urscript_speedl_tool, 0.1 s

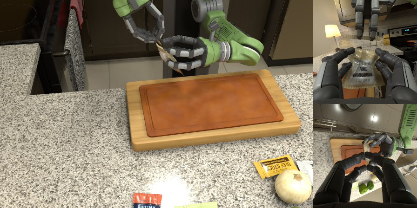R -15 482 756, 45 89 -7, 86 -41 30, 0, tips 18 -4 145, 18 6 146, -18 10 145, -18 -1 145. L 29 536 756, -96 -16 -23, -26 16 95, 47, tips 18 31 146, 18 -32 147, -18 -31 147, -18 32 147. Camera 676, -1 70 72, 100 1 0

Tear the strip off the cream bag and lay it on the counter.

speedl(in_tool([-0.002, 0.003, -0.014, 0.00, 0.00, 0.00]), a=5) # right
rq_move(255) # right
set_thumb([0.000, 0.000, 0.000]) # right
set_index([0.000, 0.000, 0.000]) # right
set_middle([0.000, 0.000, 0.000]) # right
set_ring([0.000, -0.006, 0.010]) # right
speedl(in_tool([0.003, 0.001, -0.004, 0.00, 0.00, 0.00]), a=5) # left
rq_move(160) # left
set_thumb([0.000, 0.000, 0.000]) # left
set_index([0.000, 0.000, 0.000]) # left
set_middle([0.000, 0.000, 0.000]) # left
set_ring([0.000, 0.000, 0.000]) # left
